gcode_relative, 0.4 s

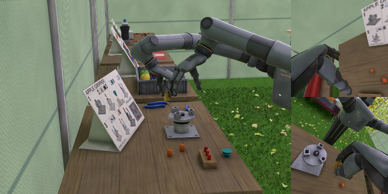R 570 -290 1072, -2 1 -100, -86 51 2, 15, tips 16 30 124, 25 63 125, 6 60 125, -14 42 56. L 609 -53 1156, 0 0 -100, -100 0 0, 96, tips 17 13 122, 29 -106 123, 6 -107 125, -18 -107 121. Base. Camera 1219 1041 1510, -36 -88 -29, -92 39 -2

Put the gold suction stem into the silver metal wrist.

T1 G91 G1 X-58.1 Y-30.4 Z-19.4 A0.0 B0.5 C27.2 S0.0
